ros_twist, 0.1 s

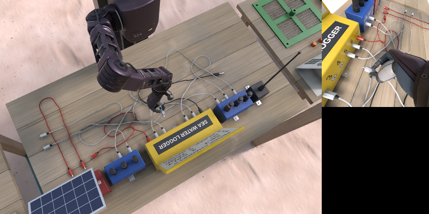R 430 -83 77, 42 30 -86, -13 -91 -39, 2, tips 12 28 104, 14 49 105, 5 37 53, -8 36 47, -18 35 43. Base. Camera 713 -323 1231, -24 20 -95, 50 86 6

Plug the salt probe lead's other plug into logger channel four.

twist: {linear: {x: 0.087, y: 0.018, z: -0.063}, angular: {x: 0.08, y: -0.02, z: 0.30}}
gripper: {position: 0.000}
thumb: {thumb_x: 0.000, thumb_y: 0.000, thumb_z: 0.000}
index: {index_x: 0.000, index_y: 0.000, index_z: 0.000}
middle: {middle_x: 0.000, middle_y: 0.000, middle_z: 0.000}
ring: {ring_x: 0.000, ring_y: 0.000, ring_z: 0.000}
little: {little_x: 0.000, little_y: 0.000, little_z: 0.000}
cmd_vel: {linear: {x: 0.000, y: 0.000}, angular: {z: 0.00}}
